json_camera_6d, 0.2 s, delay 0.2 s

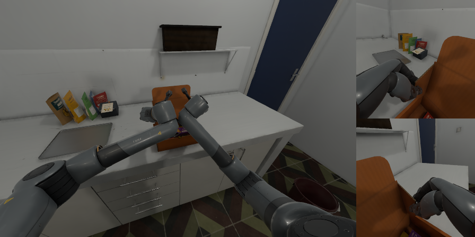R 83 -48 681, -37 26 89, 84 -33 44, 0, tips 20 40 123, 24 57 125, 6 52 123, -14 43 56. L -130 -13 634, 11 22 97, 98 13 -14, 0, tips 20 -39 123, 24 -55 126, 6 -50 123, -14 -43 56. Base. Head -17 34. Camera 518, 0 -83 -56
{"right": {"position": [0.083, -0.048, 0.681], "rotation": [-0.408, -0.908, 0.096, 0.835, -0.328, 0.441], "gripper": 0.000, "thumb": [0.020, 0.040, 0.123], "index": [0.024, 0.057, 0.125], "middle": [0.006, 0.052, 0.123], "ring": [-0.014, 0.043, 0.056]}, "left": {"position": [-0.130, -0.013, 0.634], "rotation": [0.155, -0.967, 0.204, 0.982, 0.129, -0.136], "gripper": 0.000, "thumb": [0.020, -0.039, 0.123], "index": [0.024, -0.055, 0.126], "middle": [0.006, -0.050, 0.123], "ring": [-0.014, -0.043, 0.056]}, "base": [0.000, 0.000, 0.000], "head": [-0.300, 0.597]}

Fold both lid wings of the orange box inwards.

{"right": {"position": [0.082, -0.015, 0.675], "rotation": [-0.357, -0.921, -0.154, 0.829, -0.389, 0.401], "gripper": 0.000, "thumb": [0.023, 0.073, 0.106], "index": [0.022, 0.035, 0.115], "middle": [0.006, 0.042, 0.117], "ring": [-0.013, 0.043, 0.056]}, "left": {"position": [-0.115, 0.017, 0.630], "rotation": [0.227, -0.973, -0.034, 0.971, 0.229, -0.075], "gripper": 0.000, "thumb": [0.022, -0.072, 0.106], "index": [0.022, -0.031, 0.115], "middle": [0.006, -0.041, 0.118], "ring": [-0.013, -0.043, 0.056]}, "base": [0.000, 0.000, 0.000], "head": [-0.300, 0.597]}
